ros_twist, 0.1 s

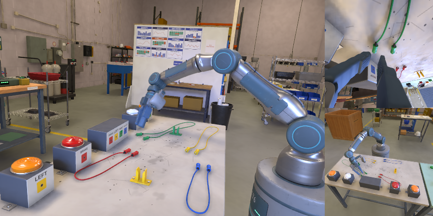R 678 -252 60, 25 45 -85, -58 78 25, 22. Base. Camera 546 782 384, 3 -98 -22, -100 -5 7

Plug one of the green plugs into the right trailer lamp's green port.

twist: {linear: {x: 0.000, y: 0.004, z: -0.019}, angular: {x: -0.02, y: -0.04, z: 0.09}}
gripper: {position: 0.022}
cmd_vel: {linear: {x: 0.000, y: 0.000}, angular: {z: 0.00}}
